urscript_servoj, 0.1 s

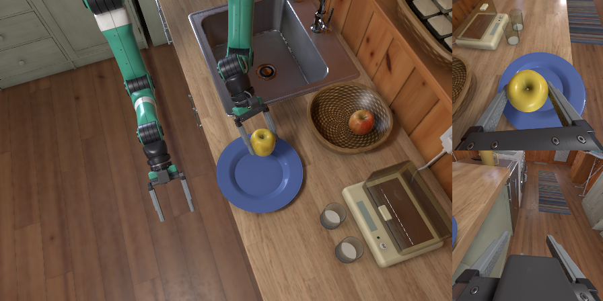R joints 0 13 100 0 -55 0, 535 -200 951, 84 0 -54, 0 -100 0, 80. L joints -25 20 121 154 102 24, 444 105 1020, 67 15 -73, 23 -97 1, 72. Torso joints 554. Base. Camera 880 -99 1940, -44 9 -89, 31 95 -6
servoj([0.0004, 0.2245, 1.7406, 0.0008, -0.9599, -0.0007]) # right
rq_move(0) # right
servoj([-0.4385, 0.3509, 2.1032, 2.6930, 1.7888, 0.4195]) # left
rq_move(25) # left
set_torso([0.554])
set_base([0.000, 0.000, 0.0000])

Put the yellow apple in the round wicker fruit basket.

servoj([-0.0002, 0.2245, 1.7404, -0.0003, -0.9597, 0.0004]) # right
servoj([-0.4385, 0.3535, 2.1140, 2.6837, 1.7963, 0.4084]) # left
rq_move(43) # left
